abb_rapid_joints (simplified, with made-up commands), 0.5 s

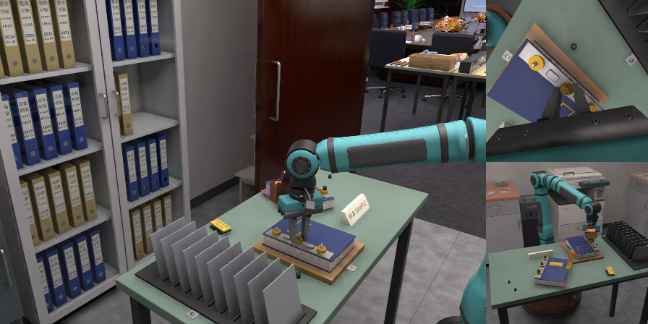R joints -38 -13 115 0 77 56, 426 283 79, 0 0 -100, 32 95 0, 24. Base. Camera -248 1011 695, 72 -58 -38, -62 -78 0
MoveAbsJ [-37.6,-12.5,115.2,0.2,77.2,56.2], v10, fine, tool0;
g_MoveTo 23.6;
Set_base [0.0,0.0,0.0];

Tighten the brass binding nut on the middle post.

MoveAbsJ [-37.6,-12.4,115.2,0.1,77.4,124.7], v10, fine, tool0;
g_MoveTo 0.5;
Set_base [0.0,-0.1,0.0];
